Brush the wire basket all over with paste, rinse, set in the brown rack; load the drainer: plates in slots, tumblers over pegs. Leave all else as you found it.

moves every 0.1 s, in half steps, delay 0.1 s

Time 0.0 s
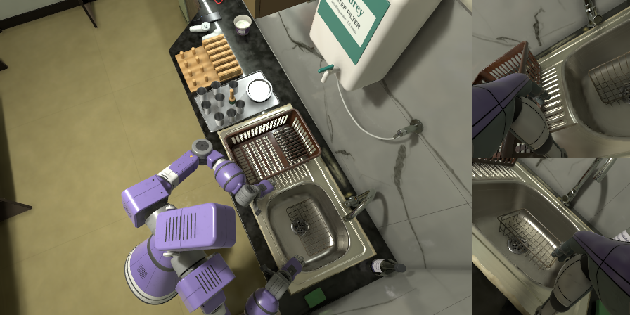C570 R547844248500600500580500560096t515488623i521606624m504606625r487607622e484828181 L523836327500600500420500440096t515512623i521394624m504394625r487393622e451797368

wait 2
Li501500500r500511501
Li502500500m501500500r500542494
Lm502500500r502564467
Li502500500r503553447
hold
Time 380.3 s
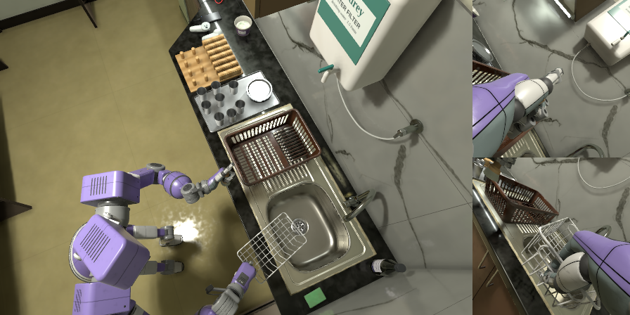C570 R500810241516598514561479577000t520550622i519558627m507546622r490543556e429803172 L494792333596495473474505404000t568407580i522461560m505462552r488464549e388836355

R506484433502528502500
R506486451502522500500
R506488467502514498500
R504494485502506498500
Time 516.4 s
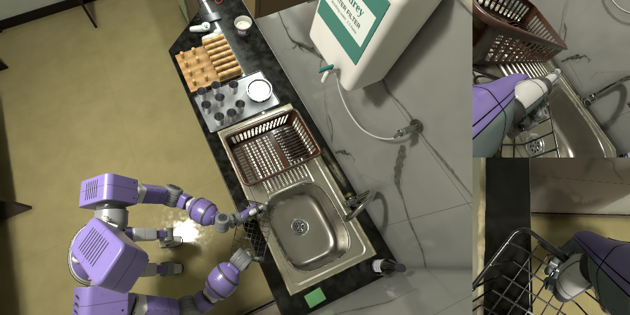C570 R502856264516576563485565426000t516544620i522563624m504555626r487564622e442814205 L526837298590523464469479407000t566406580i522461560m505461559r488464549e411835326

Rt500517492m501483491 L497510490
Rm503482490
hold
Rm499485492 L497506490
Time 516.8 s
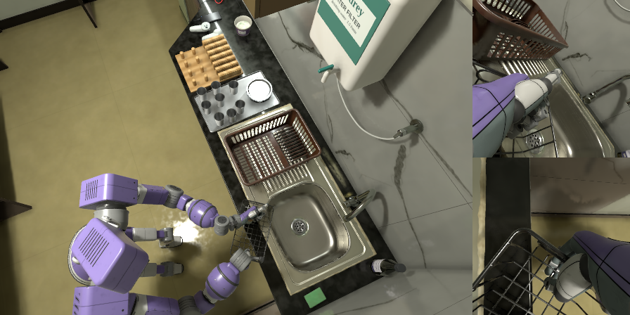C570 R502856264517576563485565426000t516544620i521563624m504555625r487564622e442814205 L526837297590524464469478408000t566406580i522461560m505461559r488464549e411835326

Rm501484491 L493502479492498497500
L497494490494498497500
L507482525504500498500
L514488547510502499500
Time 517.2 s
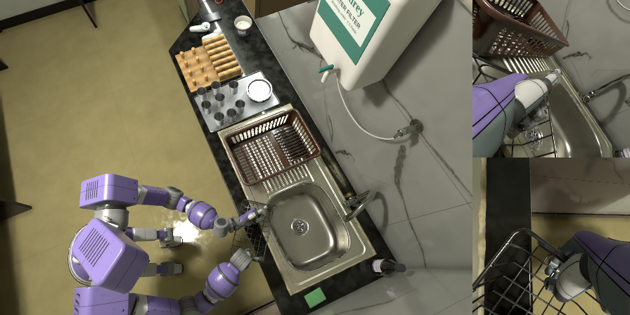C570 R502856264516576563485565426000t516544620i522563624m506555626r487564622e442814205 L526835297590523464469478408000t566406580i522461560m505461559r488464549e411835326

Rt500517492m499485492 L511510543510502501500
L505520522
L498516496498500500500
L493510473492498499500
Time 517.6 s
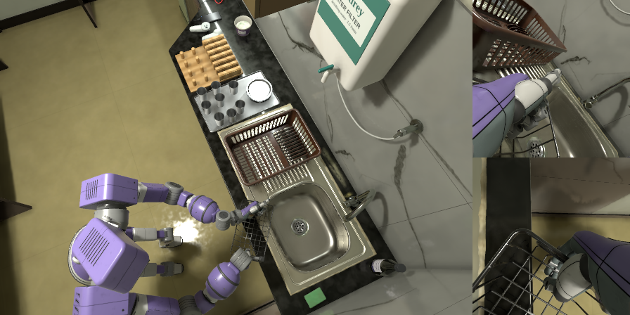C570 R502856264516576563484565426000t517544620i522563624m508555626r488564622e442814205 L527837302590525464468482407000t566406580i522461560m505461559r488464549e411834329

L488510455488498497500
L489500457490496497500
L490490465490498499500
L500484500498498498500
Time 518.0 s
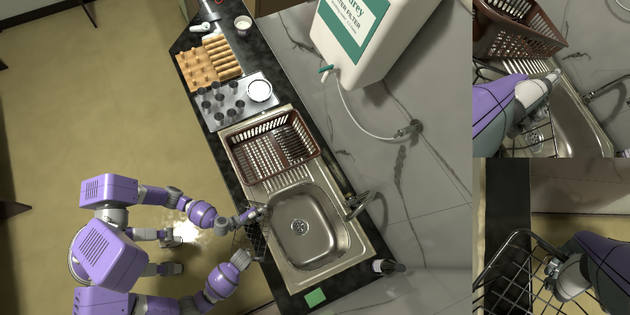C570 R502856264516576563484565426000t516544620i522563624m508555626r488564622e442814205 L525836294590523464469476408000t566406580i522461560m505461559r488464549e411836323

L514486545510502499500
Rt501517492 L515504557512504501500
L508520535508502501500
L500524504502500500500
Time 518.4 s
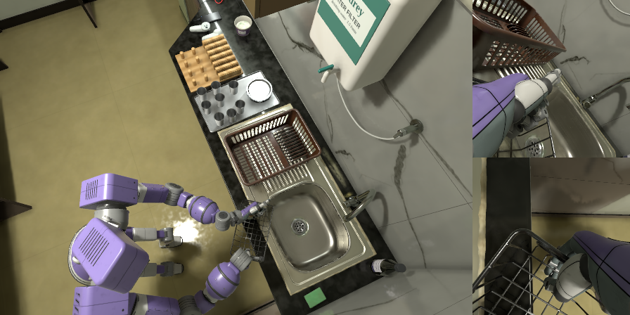C570 R502856264516576563484565426000t516544620i522563624m508555626r488564622e442814205 L527837303590525464468482407000t566406580i522461560m505461559r488464549e411835329

L493512479494498499500
L489510461490498499500e497506478
Rt502517492m497484491 L488510449486496498500
L489498459
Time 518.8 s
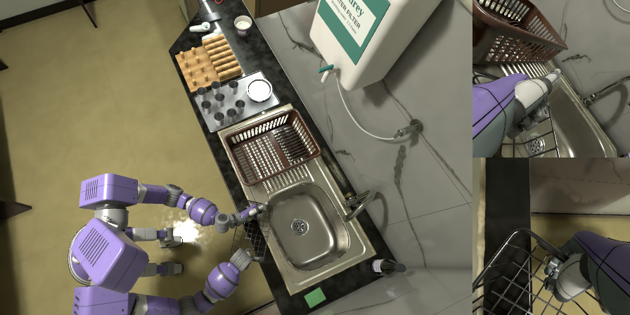C570 R502857264516576563484565426000t516544620i522563624m507555626r487564622e442814205 L526837297590523464469478408000t566406580i522461560m505461559r488464549e411835325

L494486485
Rm503483490 L507478521502500498500
L514492551510502499500
L514512549512504501500
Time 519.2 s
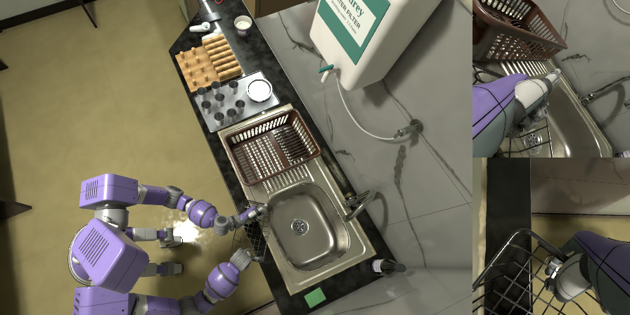C570 R502856264516576563485565426000t515544620i521563624m503555625r487564621e442814205 L527835300590524464469480407000t566406580i522461560m505461559r488464548e411835327

L507522525
L499520494498500500500
L490510467492498499500
L486510453488496497500
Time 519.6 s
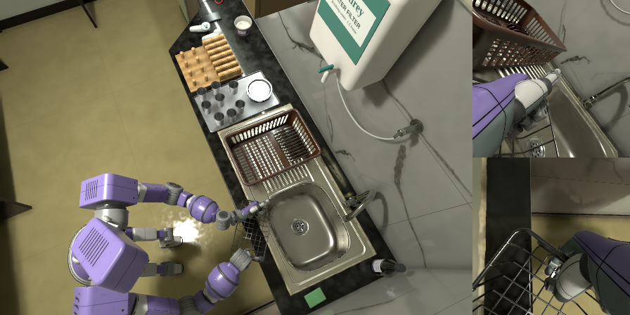C570 R502856264516576563485565426000t515544620i522563624m504555625r487564621e442814205 L527837300590524464468480407000t566406580i522461560m505461558r488464548e411835327

L488506453488496497500
L489508459488496497500
hold
hold
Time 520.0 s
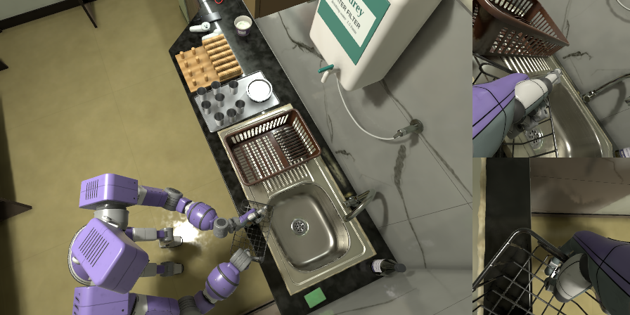C570 R502856264516576563485565426000t515544620i522563624m504555625r487564622e442814205 L525837294591522464469476408000t566406580i522461560m505461558r488464548e410836322

L500508496
hold
L500504496
L500494496
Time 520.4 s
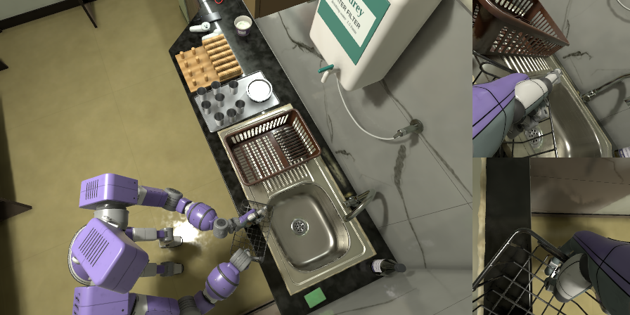C570 R502857264516576563485565426000t515544620i522563624m504555625r487564622e442814205 L525837294591522464469475408000t566406580i522461560m505461558r488464548e410836322

L504484503498498498500
Rt504517492i498487495r501496499 L516470516502500498500
L532478528508500499500e527478521
L547500537510502501500
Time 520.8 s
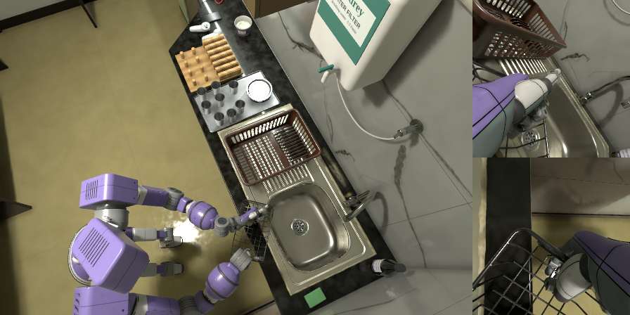C570 R502856264516576563485565426000t515544620i521563624m504555625r487564622e442814205 L528833296591522464469478407000t566406580i522461560m505462558r488464548e413834324

L546518533508502501500
L528528519
L511526507
L502518502
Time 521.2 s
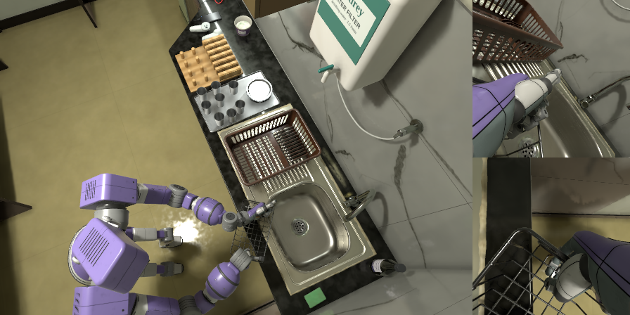C570 R502856264516576563485565426000t515544620i520563624m504554625r487564622e442814205 L535837301590524464468481407000t566406580i522461560m505462558r488464548e417831325

L500516500
L500516500500500500500m500496495
hold
hold
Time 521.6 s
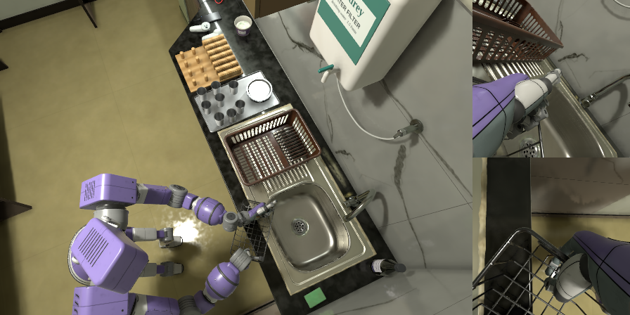C570 R502856264516576563485565426000t516544620i520563624m504554625r487564622e442814205 L535837301590526464468482407000t566406580i522461559m505462558r488464548e418830325

hold
L497512488496500497500
L495512472491498495500
L490510455487496494500
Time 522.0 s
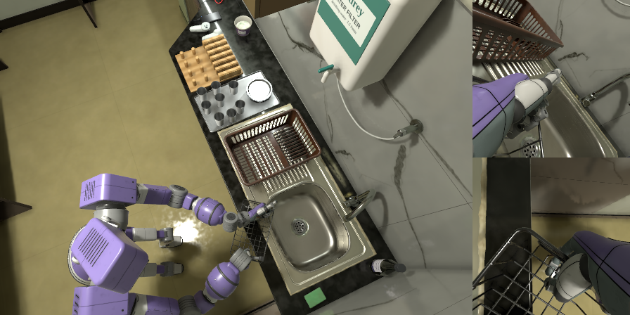C570 R502856264516576563485565426000t516544620i520563624m504554625r487564622e442814205 L535837298590525464468480407000t566406580i522461559m505462558r488464548e418831323

L488504453487496494500
L492494465489498495500
L499482494496498497500
L508482533506500497500
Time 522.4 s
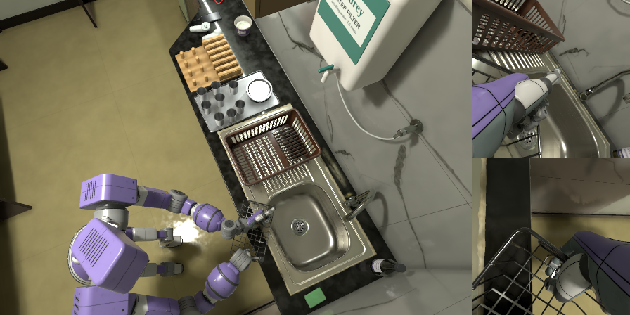C570 R502856264516576563485565426000t515544620i520563624m504554625r487564622e442814205 L534835292591522464469476408000t566406580i522461559m505462558r488464548e417832319

L513500559512502501500
L512518545508502501500
L504526516
L494520483496500499500
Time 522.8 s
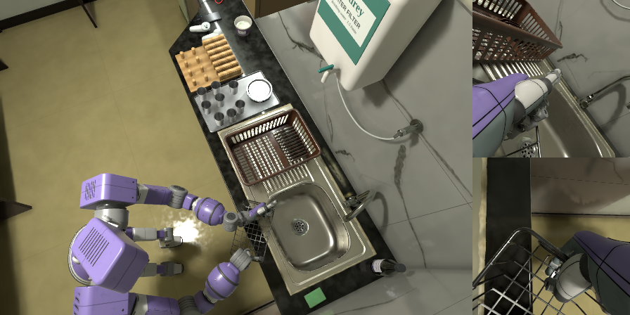C570 R502856264516576563485565426000t515544620i520563624m504554625r487564622e442814205 L536837301590524464468481407000t566406580i522461559m505462558r488464548e417831324

L489512463492498499500
L488512451488496497500e497506472
L488504453485496496500e497506472
Rt505517492m501483489 L495496478492498497500
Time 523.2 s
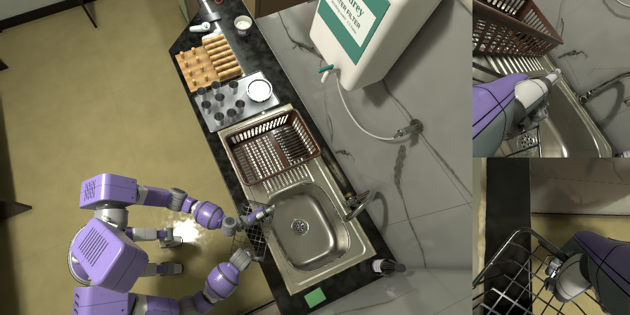C570 R502856264516576563485565426000t516544620i520563624m504554625r487564622e442814205 L534837293590522464469476408000t566406580i522461559m505462558r488464548e417832320

L504480516500498498500
L511486543508500499500
Rt503520490i500488496m499489495r501495498 L512506551512502501500
L508520533
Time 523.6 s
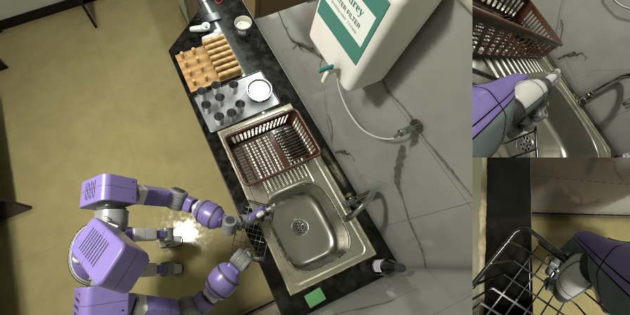C570 R502856264516576563485565426000t516544620i521563624m505554625r487564622e442814205 L535836299590524464469481407000t566406580i522461559m505462558r488464548e418831324

L500522504
L493514475494500499500
L489512457488498499500
L488508451486496498500
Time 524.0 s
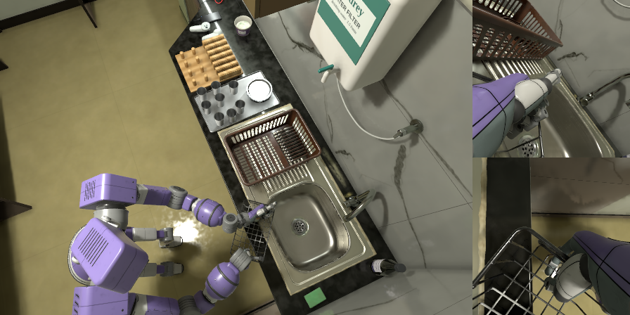C570 R502856264517576563485565426000t516544620i521563624m503555626r487564621e442814205 L535837297590524464469479407000t566406580i522461559m505462558r488464548e417831322

L491500459487496496500
Rt503519491m502487494r501496499 L500494496496498497500
L508482531506500497500
L512492547510502499500
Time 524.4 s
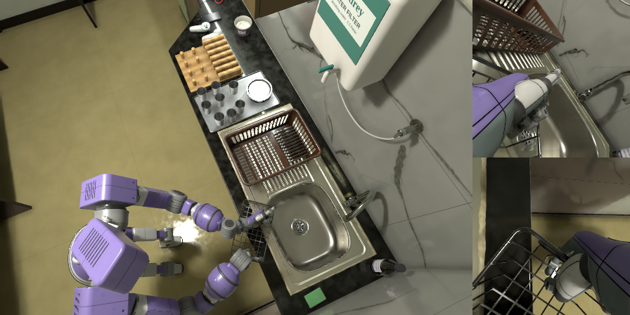C570 R502856264517576563485565426000t516544620i521563624m503555626r487564622e442814205 L534835295591522464469478408000t566406580i522461559m505462558r488464548e417832321

L511512539508502501500
L504520516
L497516492498500500500
L490514469492498499500
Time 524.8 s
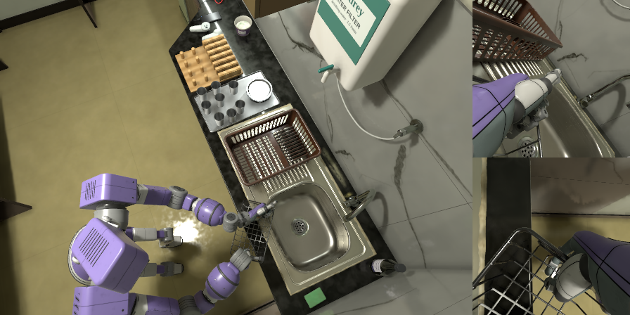C570 R502856264516576563485565426000t516544620i521563624m503555626r487564622e442814205 L536837300590524464468481407000t566406580i522461559m505462558r488464548e417831323

L488512455488496497500
Rm502486493 L492508465e498504482
L496512480492498499500e497502492
hold
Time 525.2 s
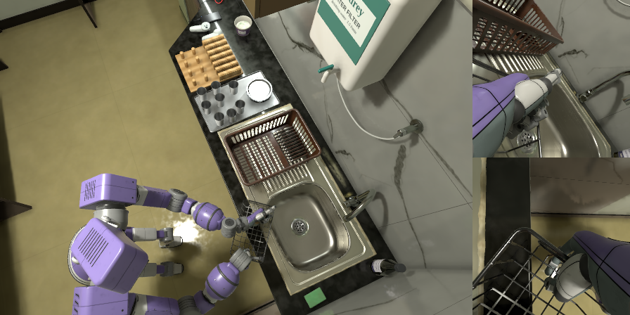C570 R502856264516576563485565426000t515544620i521563624m502555626r487564622e442814205 L534837293590523464469477408000t566406580i522461559m505462558r488464548e417831320

L498510500496498497500
L498506500
L497496492496500497500
Ri499488496m503485492 L497488490
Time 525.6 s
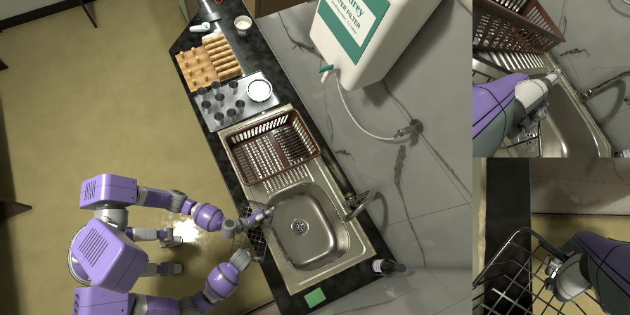C570 R502856264517576563485565426000t515544620i521563624m502555626r487564622e442814205 L534837293591522464470475408000t566406580i522461559m505462558r488464548e417832319

L504484516504500498500
L512488549512502499500
L514506551512504501500
Rm500486493 L508522529
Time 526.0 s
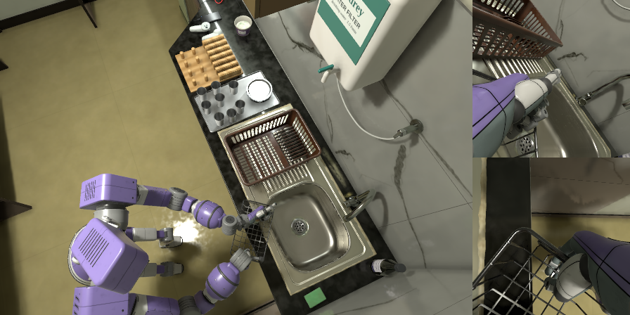C570 R502856264516576563485565426000t516544620i521563624m505555626r487564622e442814205 L536836300590524464468480407000t566406580i522461559m505462558r488464548e417831324

L500520498
L493514479496498500500
L489512459490496499500
L488506453486496498500
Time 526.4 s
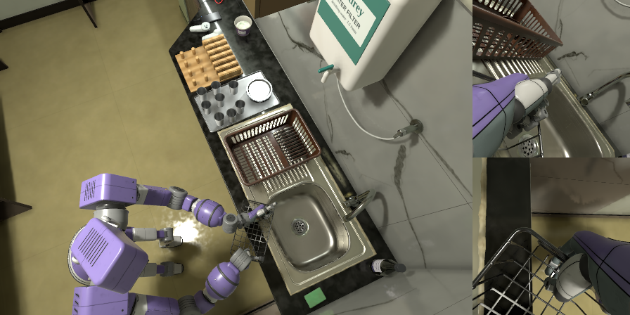C570 R502856264516576563485565426000t516544620i521563624m505555626r487564622e442813205 L535837297590524464469479407000t566406580i522461559m505462558r488464547e417831321

L489494461
L496484486
L508482531506500497500
L515496559512502499500
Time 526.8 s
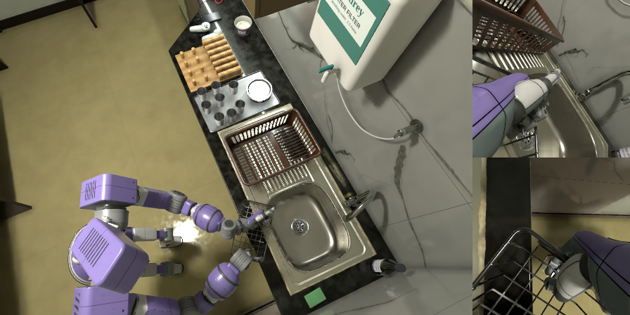C570 R502856264516576563485565426000t516544620i521563624m505555626r487564622e442814205 L534835295591523464469477408000t566406580i522461559m505462558r488464548e417832320

L512516549510502501500
L504526518e500498516
L496520484498500500500
L490512467492498499500
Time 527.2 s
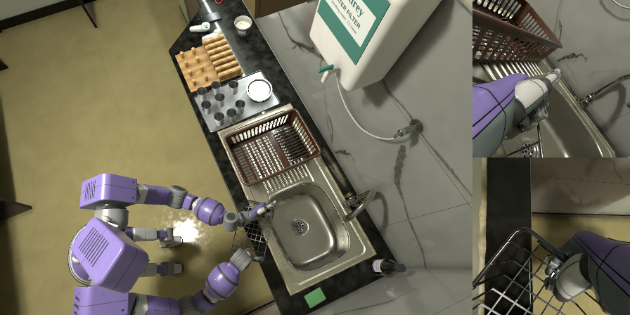C570 R502856264516576563485565426000t516544620i521563624m505555626r487564622e442814205 L536837300590524464468482407000t566406580i522461559m505462558r488464547e418831324

L488510451486496498500
L488504453485496496500
Rm500485492 L493496475492498497500
L503480510500498498500
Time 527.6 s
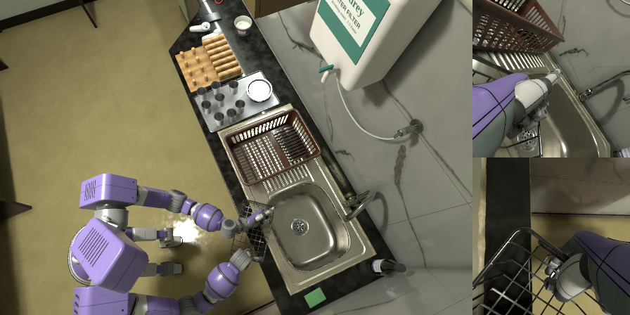C570 R502856264516576563485565426000t516544620i521563624m504555626r487564622e442814205 L533837292590522464469476408000t566406580i522461559m505462558r488464547e417832319

L511484541508500499500
L515502553512502501500
Rm502484491 L508520535
L501524506
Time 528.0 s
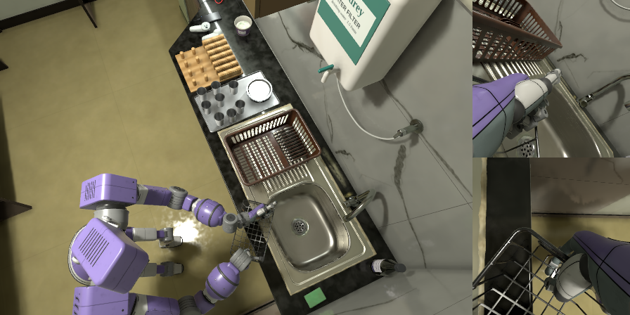C570 R502856264516576563485565426000t516544620i521563624m504555626r487564622e442814205 L536837301590524464468481407000t566406580i522461559m505462558r488464547e417831324

L493514479494500499500
Rm499486493 L489512459490498499500
L488510451488496497500
L488508453485496496500
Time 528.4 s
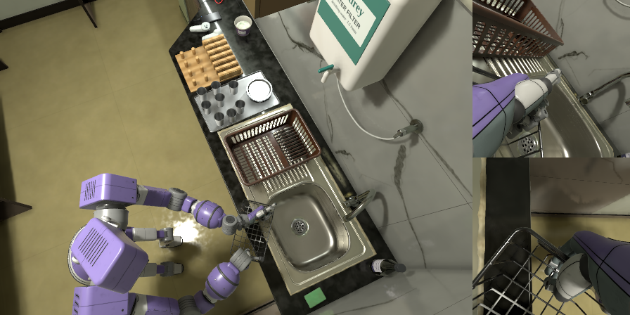C570 R502856264516576563485565426000t516544620i522563624m507555626r487564622e442814205 L534837295590523464469478408000t566406580i522461559m505462558r488464547e417832320

L492510471
hold
hold
L501494496
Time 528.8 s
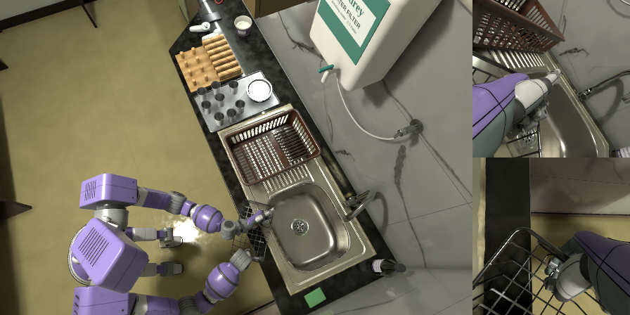C570 R502856264516576563485565426000t517544620i522563624m508555626r487564622e442814205 L533837292591522464469476408000t566406580i522461559m505462558r488464547e416832318

L504476500496496497500
L513444508495494495500e520484502
R500498500 L516420514497492492500
R500492500 L496412515499490492500
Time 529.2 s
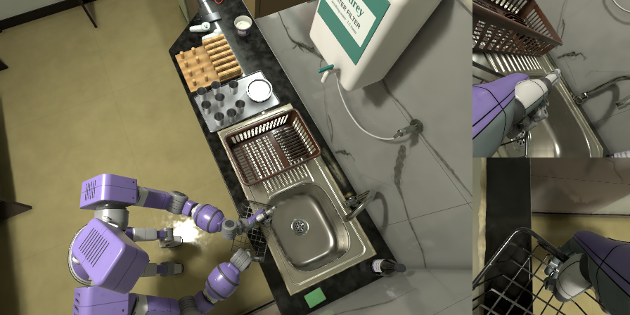C570 R502856264516576563485565426000t516544620i522563624m508555626r487564622e442814205 L536826293592518467472474408000t566405580i522461559m505462558r488464547e420830318

R500482500t503518491m497485492 L469416510499490492500
R504466500497496492500 L450420506499490492500
R510454499496492484500m499484491 L442424503501488490500
R518456496497488476500i499487495m504483490 L433430494500486486500e483514494
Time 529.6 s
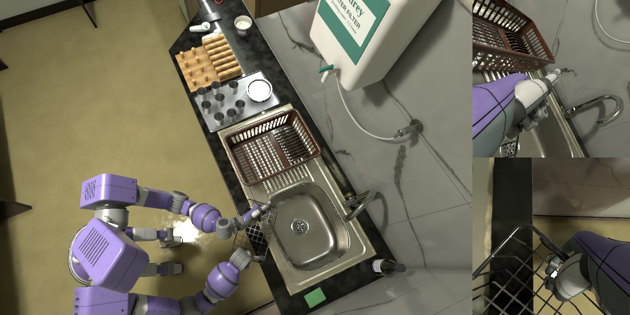C570 R503850263518576562490564424000t517546620i521564624m501554625r486563621e443812204 L527808295596512474477476406000t566405580i522461559m505462558r488464547e418831317

R522464495498484468500 L426442485500486482500
R524474497498484464500 L422456473501486476500e477518497
R524480497498484464500t501516492m502484491 L421472463500486470500e476516505
R524484499498484464500 L426492459498490468500e468520500
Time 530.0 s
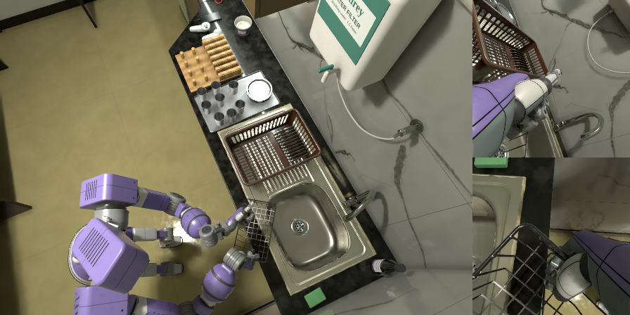C570 R508844263529572563515561422000t517546620i521564624m503554625r487563621e442811199 L510798291599496484483479404000t566405580i522461559m505462558r488464547e413834317

R524484501500482464500 L434508452496496466500e461524491
R522486501502484464500 L446522450496500464500e461524491
R522486501502484464500 L458528453494502465500e469518494
R525488505502484464500 L471532457492506467500
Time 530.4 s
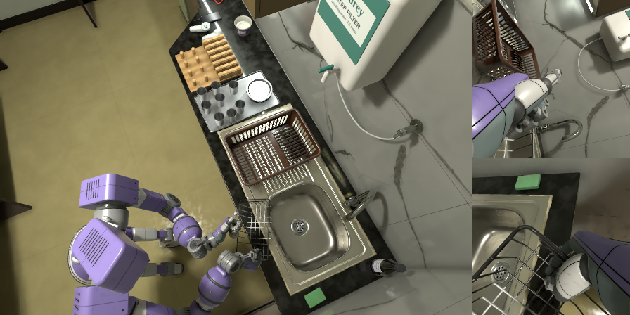C570 R514840263540564566541552425000t516546620i521564624m502554625r486564621e439812193 L498800281594470486479480404000t565405580i522461559m505462558r488464547e406839315

R523488505504484465500 L483532464490510469500
R523492507506484465500 L492532471488512469500
R521492507506484465500t501516493m503483491 L499526478488514469500
R521494509508484465500 L506522485486516471500
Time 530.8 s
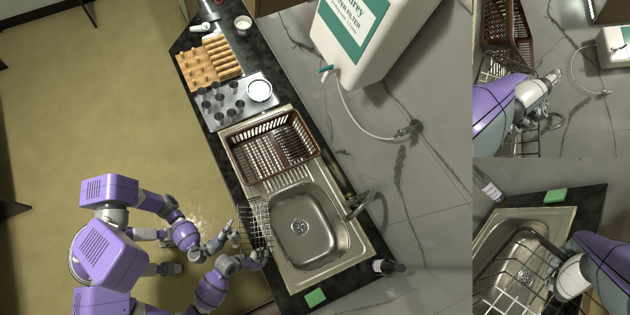C570 R519838265546551573562540433000t516545620i521563624m502554625r486564622e435815189 L495806274583448482467478408000t565405580i522461559m505462558r488464547e404840315

R521494509508484465500e482512486 L513518490487516473500
R522496511510484465500 L519514494485516474500
R522496511512484464500 L524508499485516476500
R520498514512484464500 L520504500488514481500
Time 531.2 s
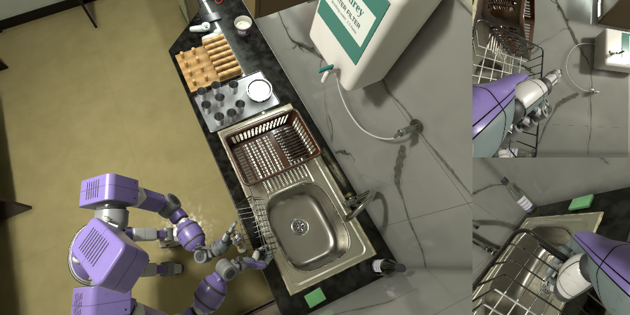C570 R524836268548534581578525443000t515545620i521563624m502555625r486564622e431818188 L498808273569431480452477415000t565405580i522461559m505462557r488464547e408837315

R518500514512484466500 L514502500490510487500
R518504516514484468500
R516508516514484468500
R512510515513486474500
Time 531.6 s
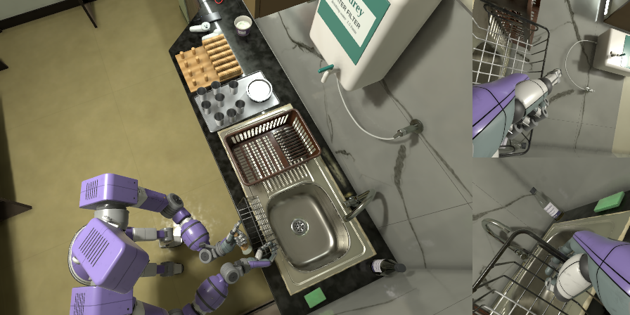C570 R528836271543515589589508455000t514545620i521563624m502555625r486564622e427826195 L500808273564426480447476419000t565405580i522461559m505462557r488464547e410836315

R507508509510492483500 L500502500500500500500
R502504504
R500502502502500498500t504517492i499488496m503482490 L500500500
R500498500502500500500
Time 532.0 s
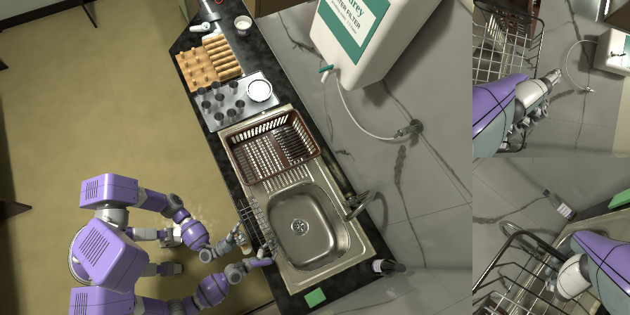C570 R529837273541508591591502459000t514545620i521563624m503555625r486564622e424830200 L500808273564426480447476419000t565405580i522461559m505462557r488464547e410836314

hold
R500498500502500502500
hold
R500500500502500502500
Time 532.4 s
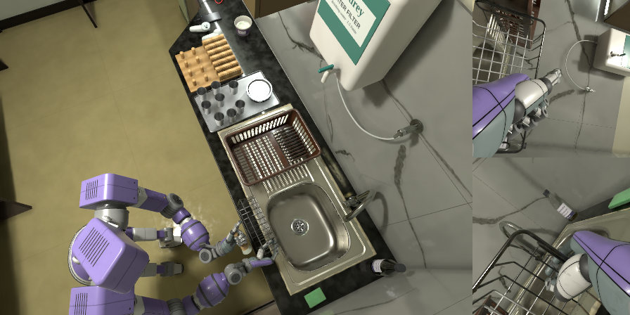C570 R529837273541508591591502459000t514545620i520563624m503555625r486564622e424830201 L500808273564426480447476419000t565405580i522461559m505462558r488464547e410836315

R500510500504500501500 L502500500
R500522502506498501500 L502508500
R500524502506498499500 L504534503498496502500
R500520500504498500500 L511562507498494502500e506496481
